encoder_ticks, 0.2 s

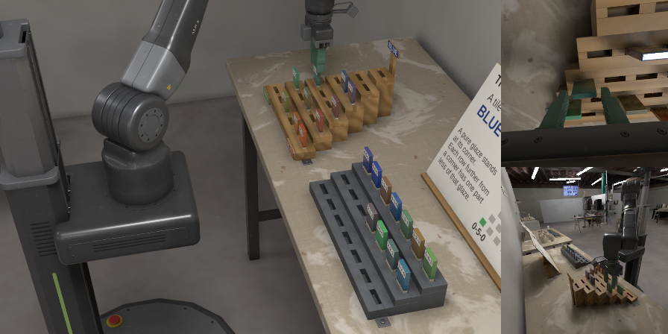R joints -41 52 64 0 64 41, 563 355 942, 0 0 -100, 0 -100 0, 45. Torso joints 487. Base. Camera 88 -1206 1802, 14 79 -59, 98 -20 -3
1579,2643,2774,2047,2776,2518,45,487,0,0,2048

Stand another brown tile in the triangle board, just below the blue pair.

1592,2600,2785,2048,2809,2504,45,487,0,0,2048
